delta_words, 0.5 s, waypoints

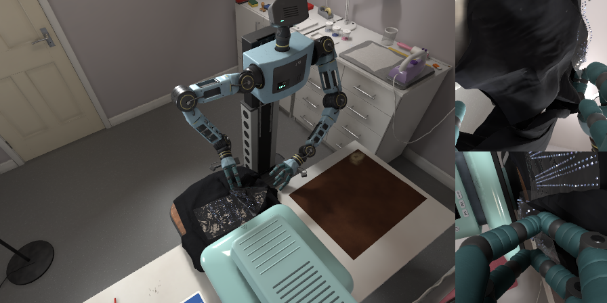R -45 1099 775, 28 37 -89, 5 92 39, 0, tips 17 2 129, 19 11 134, -19 4 132, -19 -5 132. L 149 1173 843, -76 24 -61, -19 -97 -14, 108, tips 19 53 131, 19 -72 125, -19 -68 127, -19 53 131. Camera 1991, -6 74 67, 100 7 0

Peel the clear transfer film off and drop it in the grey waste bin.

R left 1 down 1 near 1t501519487i500459472m500464472r500535474 L left 2 away 1 tipleft 1 close 16t500500500i500518505m500514504r500500500
